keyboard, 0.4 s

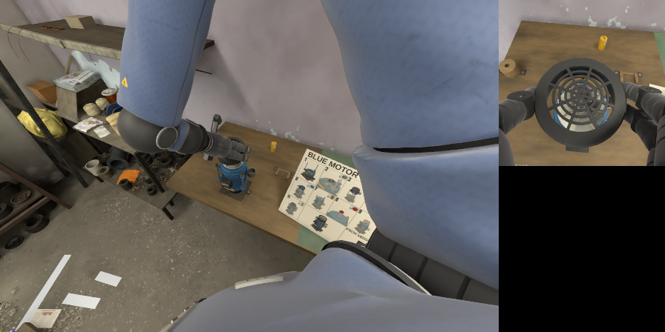R -72 438 464, 27 73 63, 91 0 -40, 99, tips 0 -63 176, 15 59 178, -15 59 178. Base. Head -20 49. Camera 709, 0 76 65, 100 0 0

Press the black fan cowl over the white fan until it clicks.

> d6 f23 w2 x15
